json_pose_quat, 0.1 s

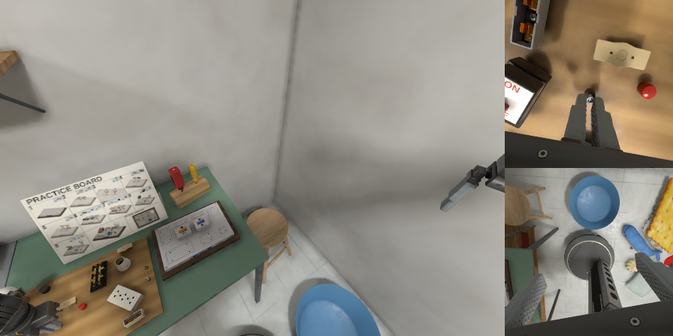R 310 -400 545, 0 0 -100, -64 -77 0, 110. L 222 641 38, 0 0 -100, 53 -85 0, 8. Base. Head 1 43. Camera 133 1 834, 73 1 -69, 1 -100 0
{"right": {"position": [0.310, -0.400, 0.545], "rotation": [0.000, -0.939, 0.343, 0.002], "gripper": 0.110}, "left": {"position": [0.222, 0.641, 0.038], "rotation": [0.000, 0.962, 0.274, 0.000], "gripper": 0.008}, "base": [0.000, 0.000, 0.000], "head": [0.015, 0.755]}

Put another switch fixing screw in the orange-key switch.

{"left": {"position": [0.222, 0.641, 0.051], "rotation": [0.000, 0.962, 0.273, 0.001], "gripper": 0.005}}
